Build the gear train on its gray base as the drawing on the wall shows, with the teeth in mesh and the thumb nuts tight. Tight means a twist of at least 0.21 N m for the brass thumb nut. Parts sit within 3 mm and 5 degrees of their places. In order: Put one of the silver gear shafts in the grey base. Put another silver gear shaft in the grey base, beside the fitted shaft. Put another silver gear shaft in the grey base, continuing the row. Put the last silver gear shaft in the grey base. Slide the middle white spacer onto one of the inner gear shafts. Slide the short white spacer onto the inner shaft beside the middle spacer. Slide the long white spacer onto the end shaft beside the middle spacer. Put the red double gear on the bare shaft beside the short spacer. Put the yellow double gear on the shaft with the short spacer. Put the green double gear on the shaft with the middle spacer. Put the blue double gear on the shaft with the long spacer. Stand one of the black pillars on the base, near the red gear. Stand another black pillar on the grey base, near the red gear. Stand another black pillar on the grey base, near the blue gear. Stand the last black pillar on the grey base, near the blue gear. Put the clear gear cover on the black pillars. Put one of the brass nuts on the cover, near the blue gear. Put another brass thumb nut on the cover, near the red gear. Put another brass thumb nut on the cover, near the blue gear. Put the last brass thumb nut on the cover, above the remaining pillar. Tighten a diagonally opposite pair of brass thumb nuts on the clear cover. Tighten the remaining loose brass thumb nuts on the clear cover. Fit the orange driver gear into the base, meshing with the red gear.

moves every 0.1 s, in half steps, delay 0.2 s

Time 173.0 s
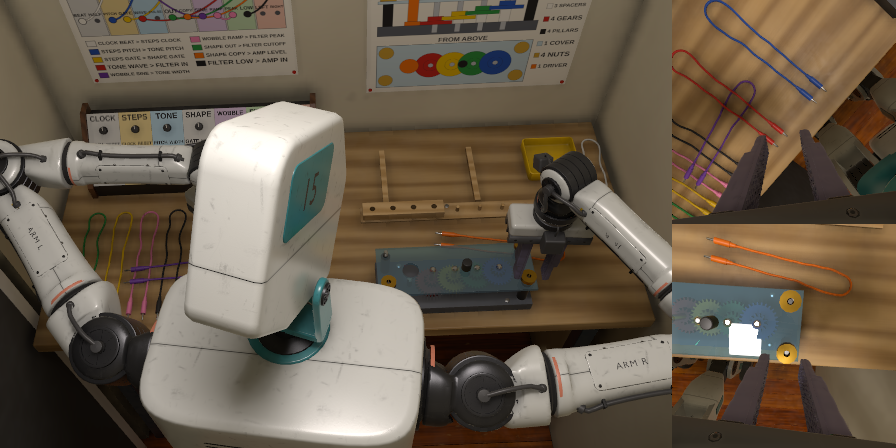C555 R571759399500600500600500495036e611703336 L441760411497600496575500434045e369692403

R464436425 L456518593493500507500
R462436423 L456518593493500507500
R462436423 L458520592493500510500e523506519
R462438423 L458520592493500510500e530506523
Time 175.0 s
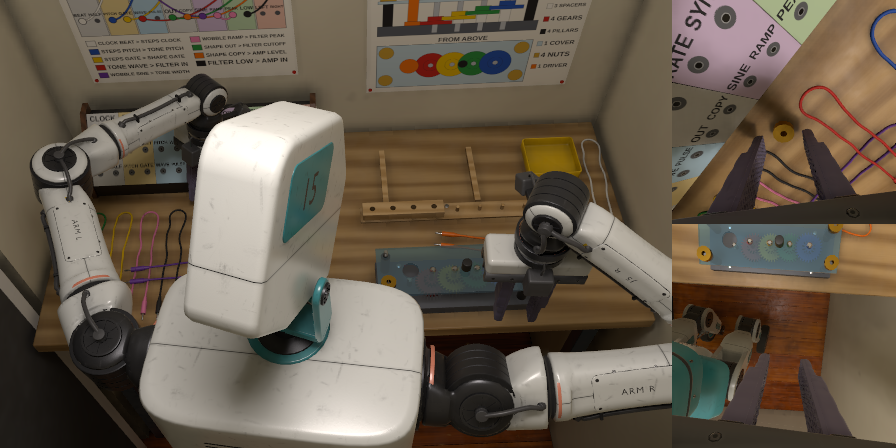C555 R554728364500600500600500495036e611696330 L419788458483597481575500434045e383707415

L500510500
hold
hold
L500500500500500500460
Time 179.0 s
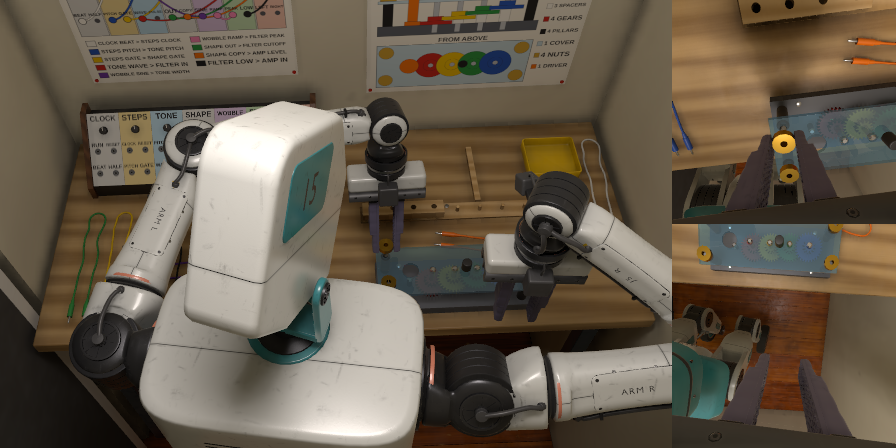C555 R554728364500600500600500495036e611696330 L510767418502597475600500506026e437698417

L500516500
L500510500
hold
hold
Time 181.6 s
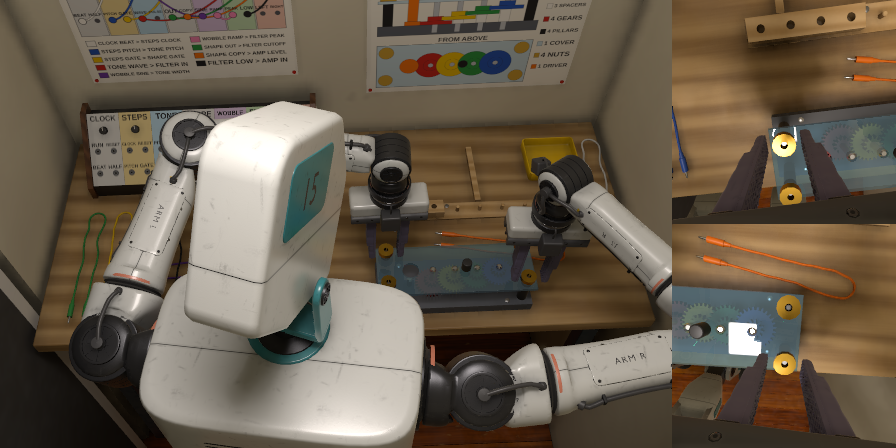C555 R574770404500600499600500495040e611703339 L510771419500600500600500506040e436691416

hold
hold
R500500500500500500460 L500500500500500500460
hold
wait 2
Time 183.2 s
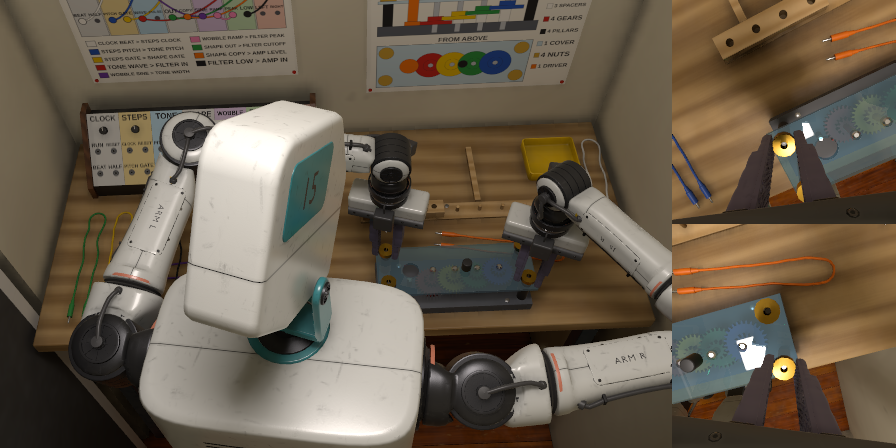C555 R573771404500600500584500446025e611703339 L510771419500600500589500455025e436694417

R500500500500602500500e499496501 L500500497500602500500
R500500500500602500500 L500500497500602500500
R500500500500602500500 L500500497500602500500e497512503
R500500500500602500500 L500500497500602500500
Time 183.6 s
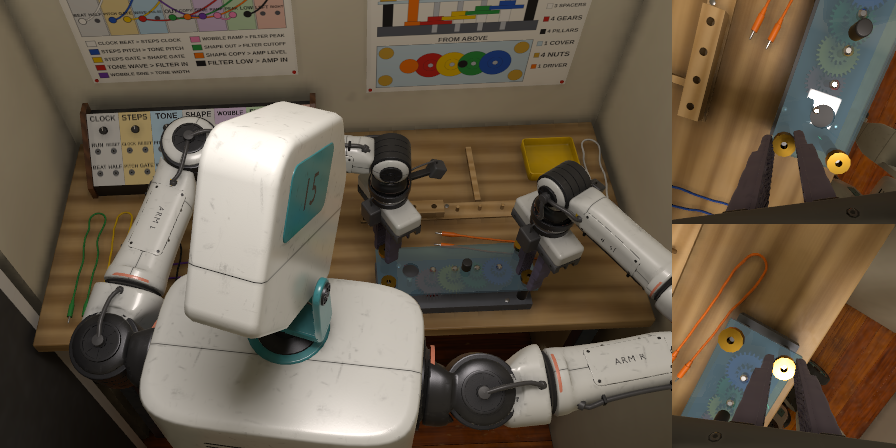C555 R573771404500600500521500402025e611703339 L511771419500600500531500405025e436697417

R500500500500602500500 L500500497500602500500e499508501
R500500500500602500500 L499500499500602500500
R500500500500602500500e499494501 L499500499500602500500
R500500500500602500500 L500500500500600500500
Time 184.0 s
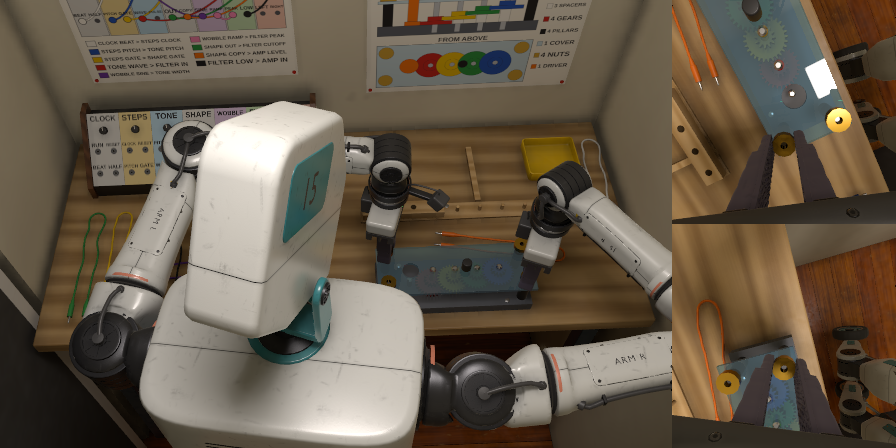C555 R573771404500600500445500416025e611704339 L511771419500600500454500411025e436699418

R500500500500602500500 L500500500500600500500e499508501
R500500500500602500500 L500500500500602500500
R500500500500600500500 L500500500500602500500e500504500
R500500500500600500500 L500500500500602500500
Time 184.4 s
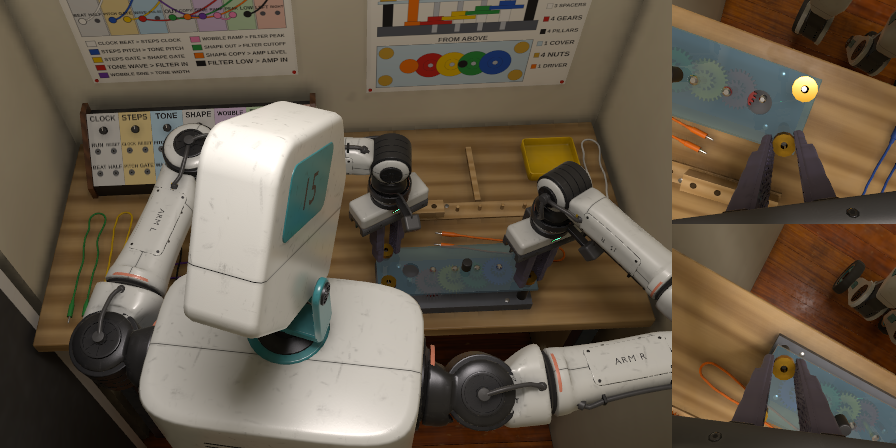C555 R573771404500600500402500480025e611703338 L510771419500600500405500469025e436701418

R500500500500602500500 L500500500500602500500
R500500500500602500500e500494500 L501500499499602499500e500504500
R500500500500602500511 L501500499500602500511
R500500500500602500500 L501500499500602500500
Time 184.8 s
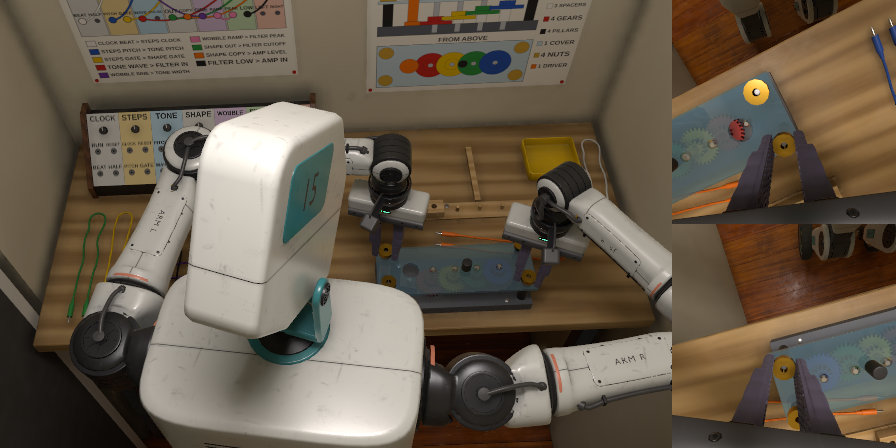C555 R573771404500600500416500555025e611703338 L510771419500600500411500546025e435702418

L501500499499554499500
R500500500500478500500 L501500499499468499500
R500500500500424500500 L500500500500410500500e500494500
R500500500500408500500 L500500500500392500500
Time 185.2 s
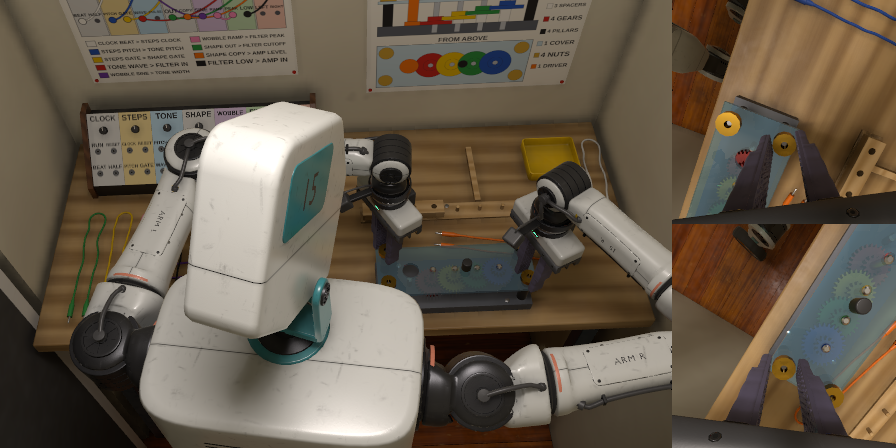C555 R573771404500600500454500589036e611703339 L511771419500600500443500582036e435704418

R500500500500408500500 L500500500500392500500e501490499
R500500500500408500500 L499502501499392501500
R500500500500408500500e500496497 L500500500500392500500e501488499
R500500500500408500500 L500500500500392500500
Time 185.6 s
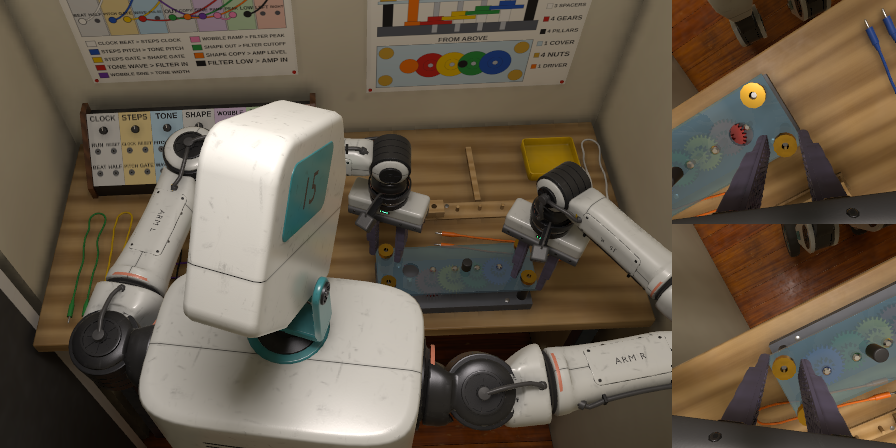C555 R573771404500600500408500539036e611703339 L511771419500600500401500516036e435702418

R500498500500408500500 L500500500500392500500
R500500500500408500500 L500500500500392500500e501490499
R500500500500408500500 L500500500500394500500
R500500500500406500500 L500500500500394500500e503486497
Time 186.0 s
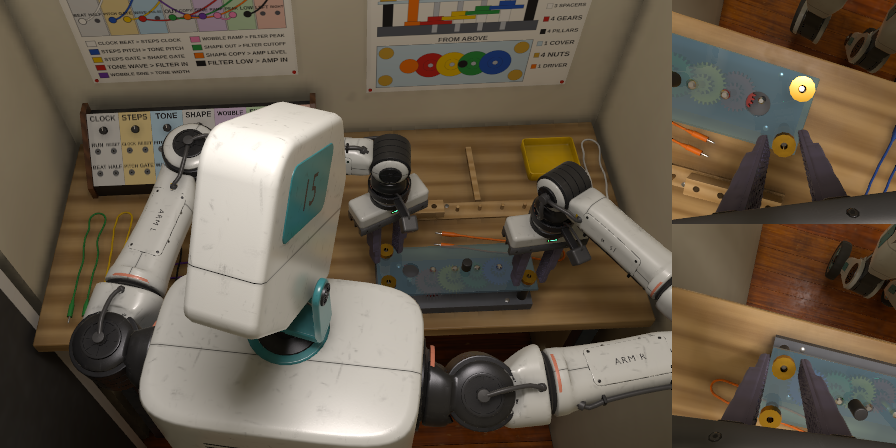C555 R573771404500600500405500469036e611703338 L511771419500600500422500437036e435700418

R500502500500406500500 L499500501499392501500
R500500500499408501500 L500500500500392500500
R500500500499408501500e500494500 L501500499500392500500e500486497
R500500500500408500500 L500498500500392500500
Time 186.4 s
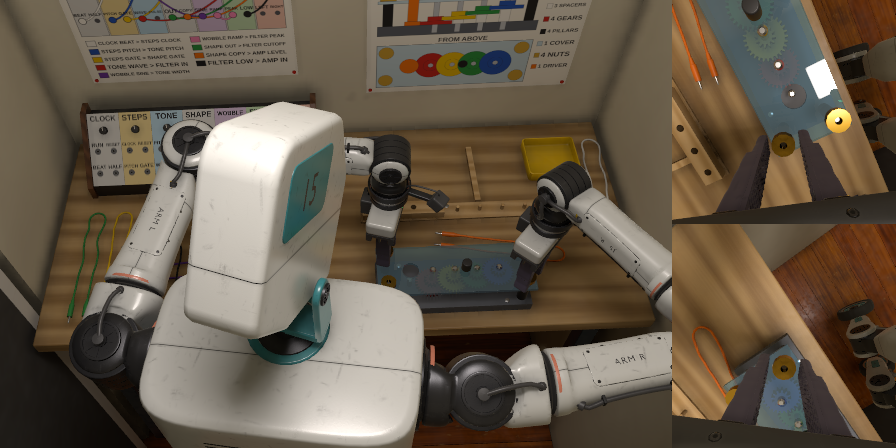C555 R573771404500600500449500414036e611704339 L510771419500600500494500400036e436697418

R500500500501408499500 L500500500500394500500
R500500500500408500500 L500500500499394499500e500486497
R500500500500408500500 L500500500499392499500
R500500500500408500500 L500500500500392500500
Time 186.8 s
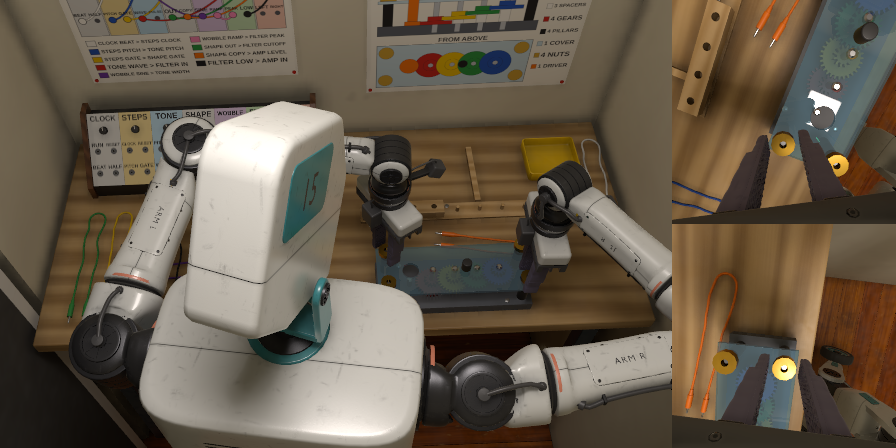C555 R573771404500600500518500402036e611703339 L511771419500600500569500428036e436694417

R500500500500408500500 L500500500500392500500e505482494
R500500500500408500500 L500500500500392500500
R501500499500408500464 L500500500500394500464
R501500499500408500500e499494501 L500500500500394500500e504480493
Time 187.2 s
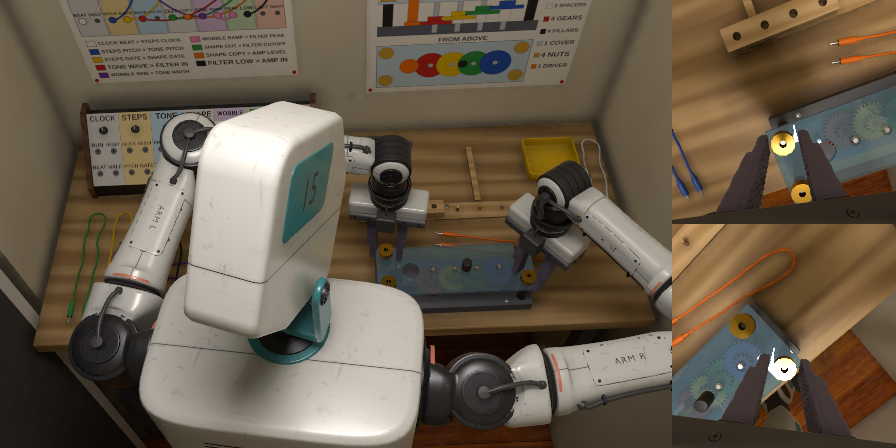C555 R573771404500600500578500437036e611704339 L510771419500600501600500504036e437691416

R500500500500428500500 L500500500499416499500
R499500501500466500500 L500498500499460499500
R500500500
hold
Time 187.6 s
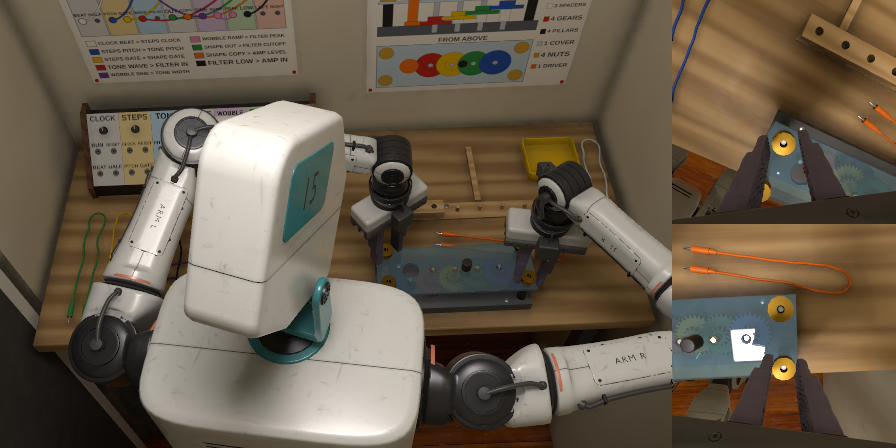C555 R573771404500600500600500491026e611703339 L511771419500600500576500565025e437688415

hold
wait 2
R500500500500546500500 L499500501500546500500
R500500500500592500500 L499500501500594500500e496512504
R500500500500606500500 L499500501500606500500
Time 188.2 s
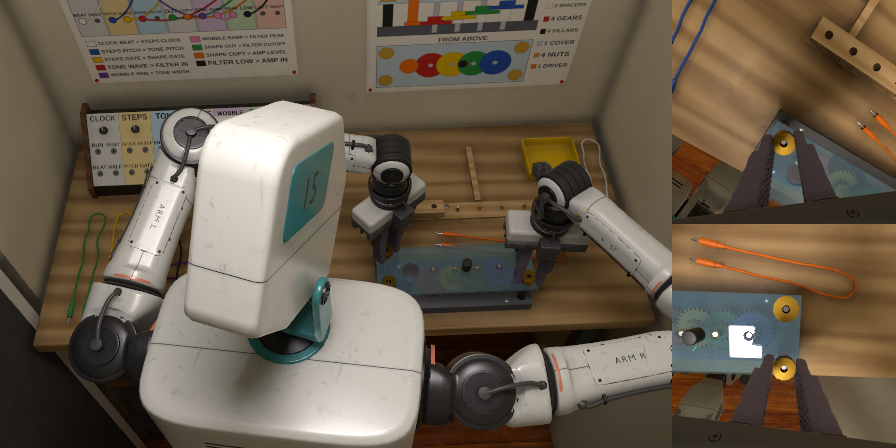C555 R573771404500600500599500487026e611703339 L511771419500600500578500562025e437689415

R500500500500608500500 L500500500500606500500
R500500500499608499500 L501500501500608500500
R500500500500608500500e500494500 L501500501501608499500e497510503
R500500500500608500500 L501500501501608499500
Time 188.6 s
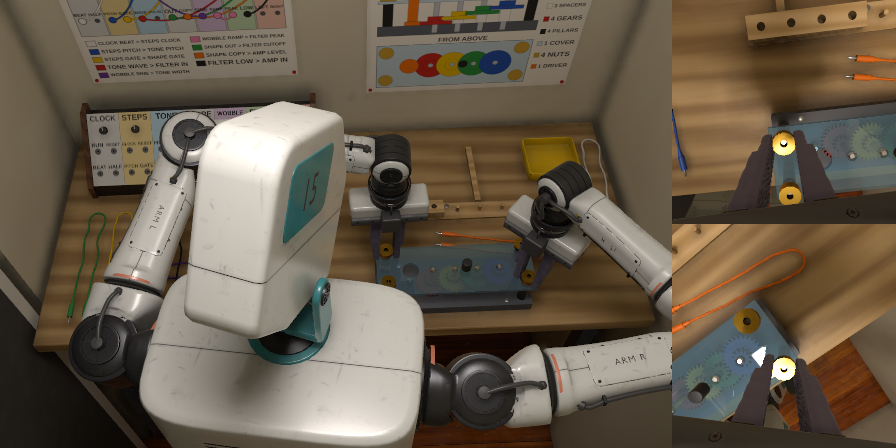C555 R573771404500600500558500419025e611704339 L510771419500600500599500486025e436693416

R500500500500608500500 L501500501500608500500
R500500500500608500500 L503500500500608500500
R500500500500608500500 L503500500501608499500e500512503
R500500500500608500500 L503500500501608499500
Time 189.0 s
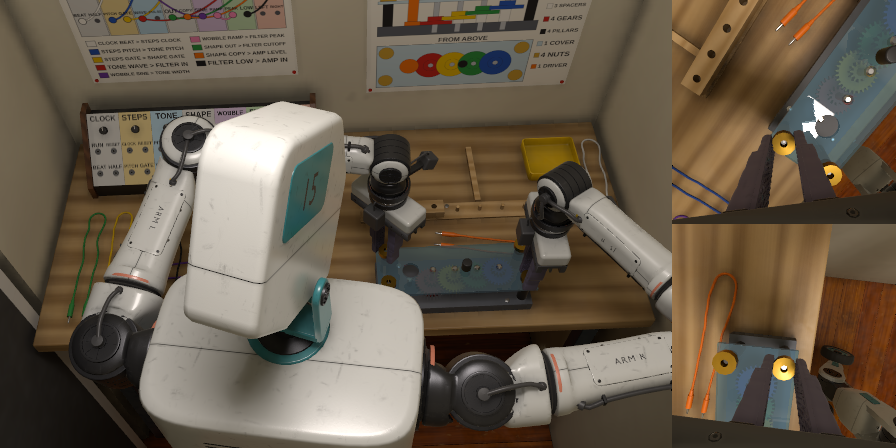C555 R573771404500600500479500402025e611704338 L510771419500600500556500417025e436696417

R500500500500608500500e500494500 L504500498500608500500e500506500
R500500500500608500500 L504500498499608499500
R500500500500606500500 L504500498500608497500
R500500500500606500500 L503500497500608497500e497510503
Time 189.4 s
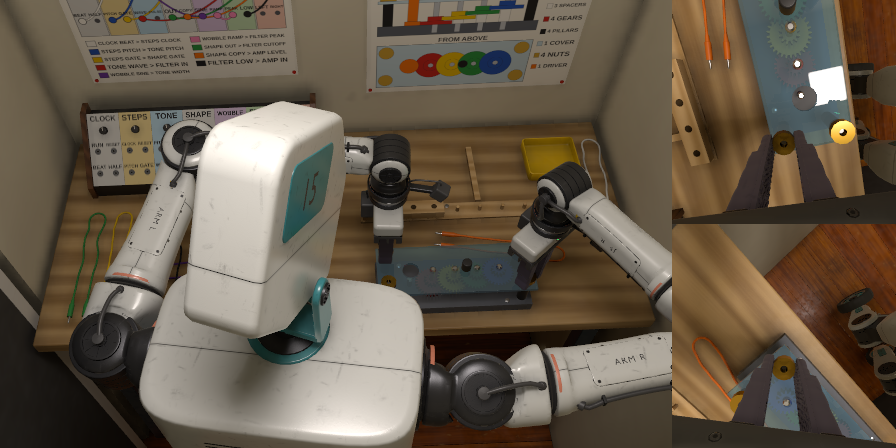C555 R573771404500600500413500450025e611703338 L510771419500600500476500403025e435698418

R500500500500608500500 L503500497499608499500
R500500500500608500500 L504500496499608499500
R500500500500608500500 L504500496499608499500e500504500
R500500500501608501500e499494499 L501500496499608499500
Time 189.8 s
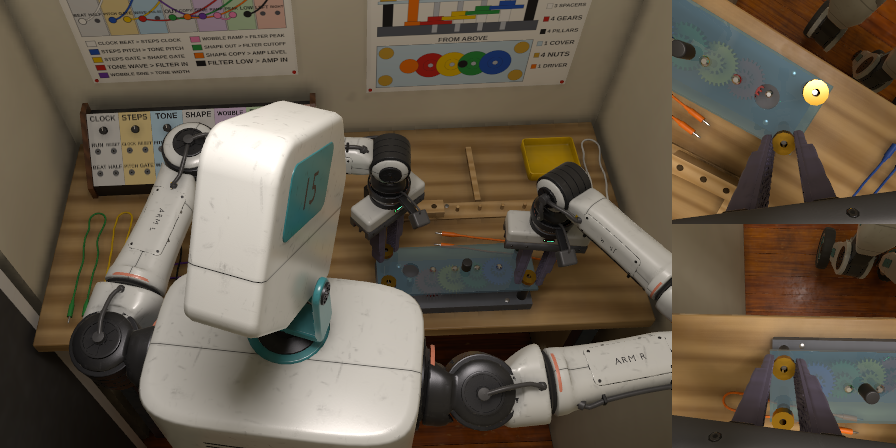C555 R573771404500600500405500530025e611703339 L510771419500600500412500452025e435701418

R500500500500608500500 L501500496499608499500
R500500500500608500500 L501500496500608500500
R500500500500608500511 L500500494500608500511
R500500500500608500500 L500500494499608499500e499506501
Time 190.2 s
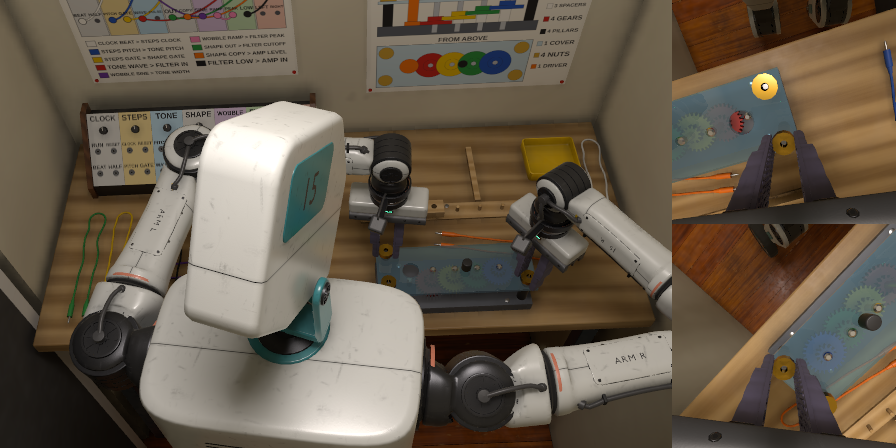C555 R573771404500600500458500591025e611703338 L511771419500600500405500532025e436703418

R500500500500592500500 L498500496497594500500
R500500500500514500500 L499500499500516500500
R500500500500434500500 L500500500500434500500e500496500
R500500500500398500500 L500500500500398500500
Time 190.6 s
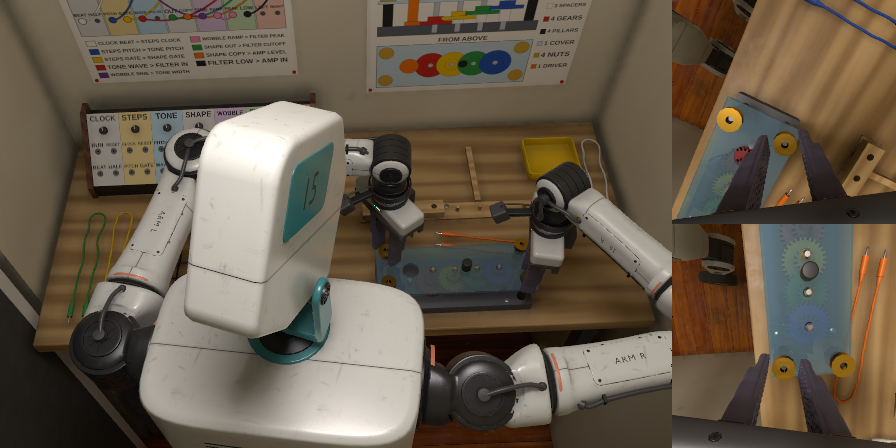C555 R573771404500600500525500597036e611703339 L510771419500600500448500585036e435704418

R500500500500392500500 L500500500500392500500e501490499
R500500500500392500500e500496497 L500500500500392500500
R500500500500392500500 L500500500500392500500
R500500500500392500500 L500500500500392500500
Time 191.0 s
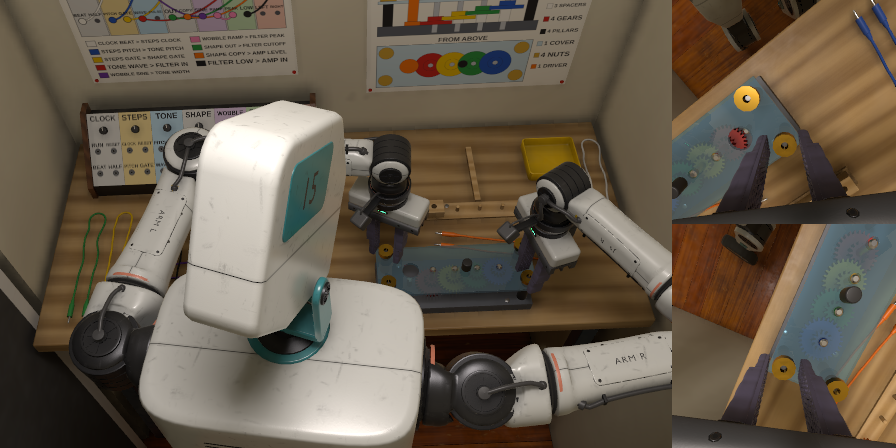C555 R573772404500600500452500588036e611703338 L510772419500600500403500526036e435702418

R500500500500394500500 L500500500499392501500e501492499
R500500500500394500500 L500500500499392501500
R500500500500392500500 L500500500500394500500e499490499
R500500500500392500500 L500500500500394500500
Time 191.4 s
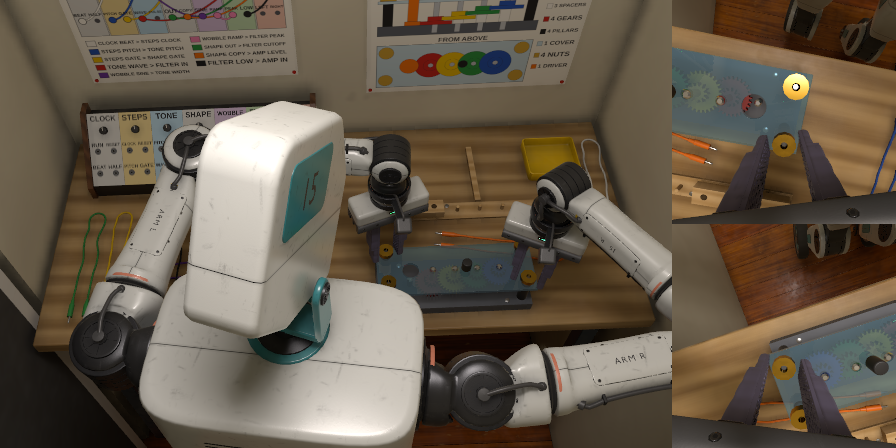C555 R573771404500600500403500524036e611703339 L511771419500600500416500446036e435700418

R500500500500392500500 L500500500500392500500e500484497
R500500500500392500500 L500500500500392500500
R500500500500392500500e499494501 L500500500500392500500
R500500500500394500500 L500500500500392500500
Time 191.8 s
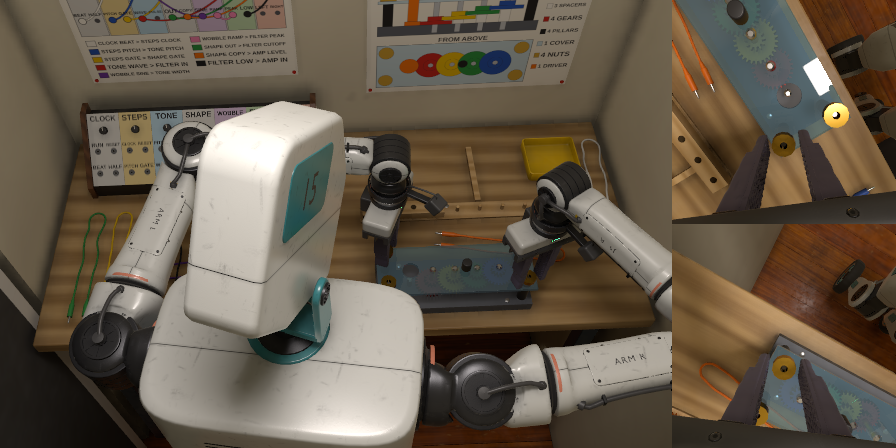C555 R573772404500600500417500444036e611704339 L510772419500600500483500401036e435698418

R500500500500394500500 L500500500500392500500
R501500499499392501500 L500500500500394500500e504484496
R500500500499392501500 L500500500500394500500
R500500500500392500500 L500498500499392499500
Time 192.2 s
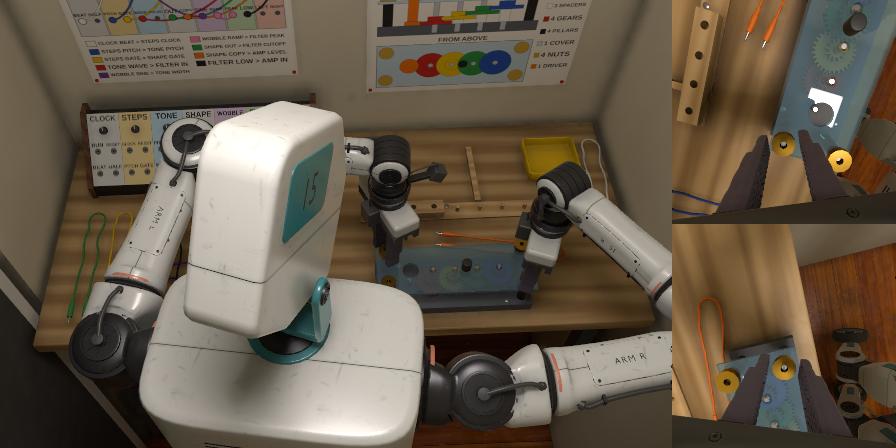C555 R573772404500600500486500401036e611703339 L510772419500600501562500421036e436695417

R500500500501392499500e499496501 L500500500499392499500e504484496
R500500500500392500500 L500500500500392500500
R500500500500392500464 L501500499500392500464
R500500500500394500500 L501500499499394499500e503482494
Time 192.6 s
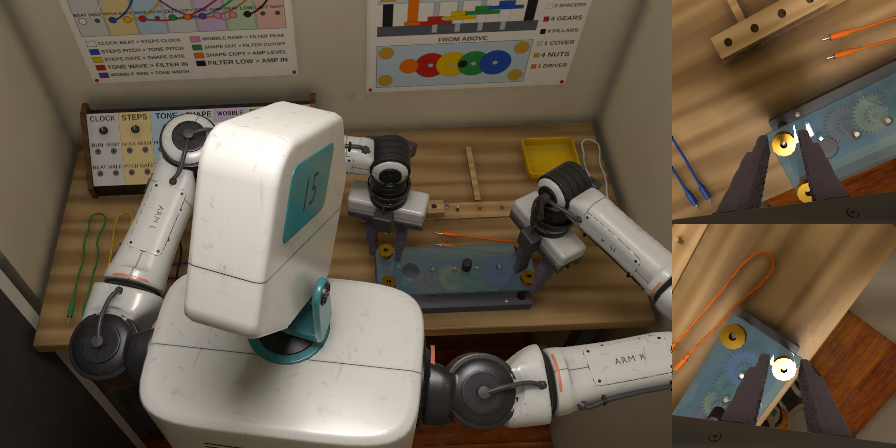C555 R573771404500600500564500423036e611703339 L510771419500600501600500493036e436691416

R500500500500402500500 L499500501500400500500
R500500500500438500500 L500500500500438500500
L500500500500480500500
hold
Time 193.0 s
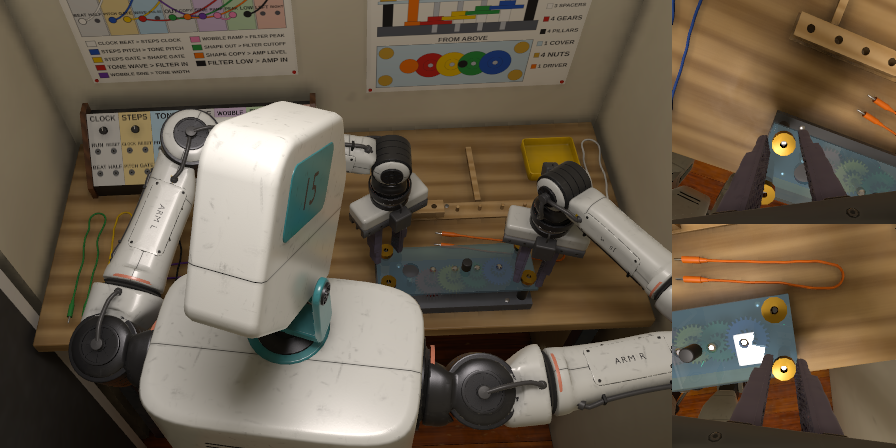C555 R573772404500600500599500488027e611704339 L511772419500600501577500563027e437688415

hold
hold
hold
R500500500500546500500 L500500500500546500500
R500500500500592500500e500494500 L500500500500592500500e495516506
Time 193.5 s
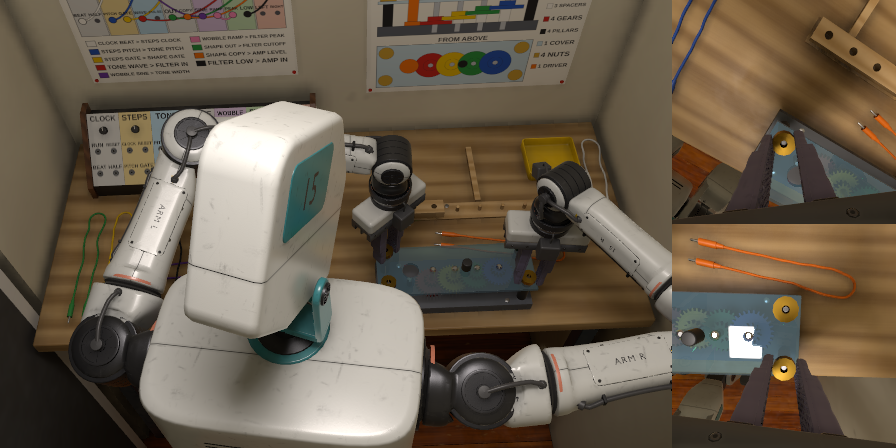C555 R573772404500600500600500491027e611704339 L511772419500600500575500566025e437688415

R500500500500606500500 L500500500500606500500
R500500500500606500500 L500500500500608500500e496514504
R500500500500608500500 L500500500500608500500
R500500500500608500500 L501500501500608500500
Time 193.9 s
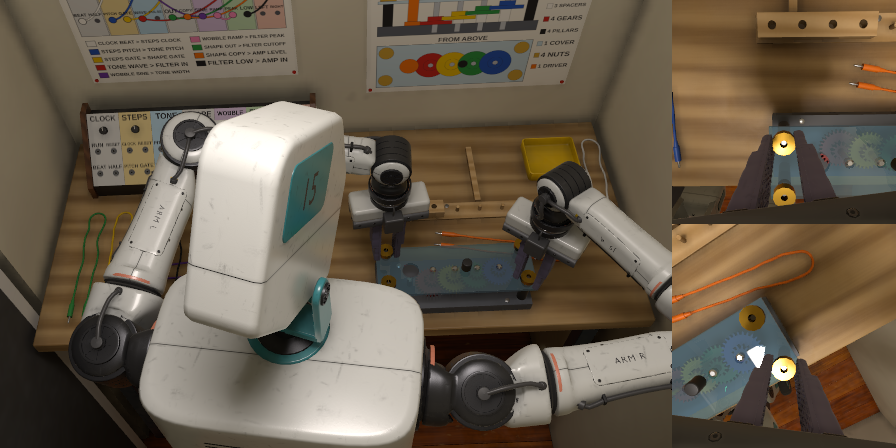C555 R574772404500600500566500425027e611703339 L510772419500600500600500496025e436692416

R500500500500608500500e500494500 L501500501500608500500e497510503
R500500500500608500500 L503500500500608500500
R500500500500608500500 L503500500500608500500
R500500500500608500500 L503500500500608500500
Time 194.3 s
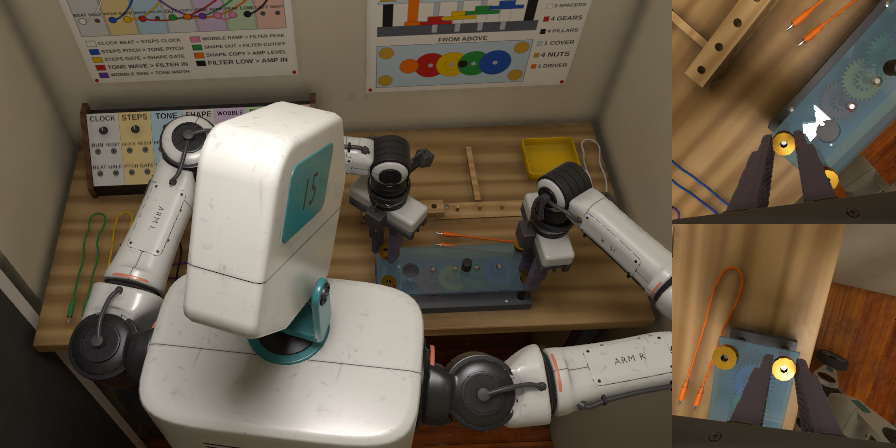C555 R574772404500600500489500401027e611703338 L510772419500600500564500423025e436695417

R500500500500606500500 L503500500500606500500e501510501
R499500501500606500500 L504500498500606500500
R499500501500608500500e500494500 L504500498500608500500
R500500500501608501500 L504500498499608499500
